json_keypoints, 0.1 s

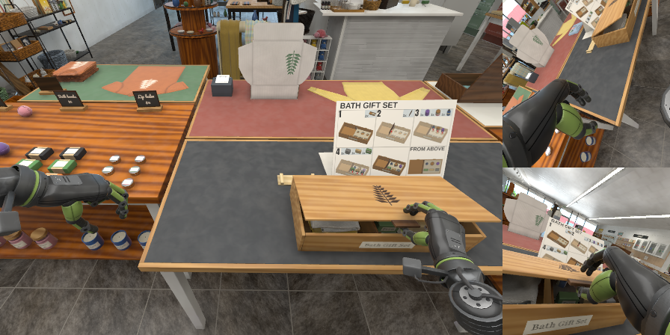R 430 -386 158, 71 0 -71, 66 -37 66, 29, tips 15 25 125, 23 68 126, 6 68 126, -10 40 66, -22 39 60. L 385 303 228, 1 -1 -100, -71 70 -1, 41, tips 15 -19 124, 24 -75 126, 7 -74 125, -10 -40 66, -21 -39 60. Base. Head 0 43. Camera 104 0 639, 73 0 -68, 0 -100 0
{"right": {"points": [345.7, -385.8, 242.8, 414.4, -376.5, 141.9, 446.4, -394.5, 173.7], "thumb": [14.9, 24.7, 124.7], "index": [23.5, 68.1, 125.6], "middle": [6.5, 68.3, 125.6], "ring": [-9.7, 40.1, 66.3], "little": [-21.7, 38.8, 60.0]}, "left": {"points": [384.3, 303.8, 347.8, 363.3, 324.3, 227.5, 406.5, 281.8, 228.0], "thumb": [15.1, -18.8, 124.2], "index": [23.5, -74.6, 125.6], "middle": [6.5, -74.3, 125.4], "ring": [-9.9, -40.2, 65.8], "little": [-21.1, -39.0, 59.6]}, "base": [0.0, 0.0, 0.000], "head": [0.000, 0.750]}

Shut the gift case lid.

{"right": {"points": [336.9, -385.3, 219.3, 409.7, -376.7, 121.5, 439.2, -394.8, 153.0], "thumb": [14.9, 26.7, 123.7], "index": [23.5, 68.5, 125.9], "middle": [6.4, 68.2, 125.8], "ring": [-9.8, 40.1, 66.4], "little": [-21.5, 38.8, 60.1]}, "left": {"points": [384.0, 304.1, 347.8, 363.1, 324.5, 227.5, 406.2, 282.1, 228.0], "thumb": [15.2, -18.9, 124.2], "middle": [6.6, -74.5, 125.4], "ring": [-9.9, -40.3, 65.5], "little": [-20.8, -38.9, 59.6]}}
